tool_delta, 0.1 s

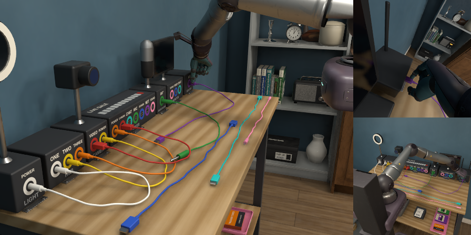R 68 334 1490, -25 96 11, 37 -1 93, 10, tips 10 31 123, 15 69 126, 7 45 63, -10 43 57, -22 41 51. Base. Camera 1196, 0 32 95, 100 0 0

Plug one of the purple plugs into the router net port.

R483441479506501480504t504496501i500500499m500498508r500499506l501498506 B500500500
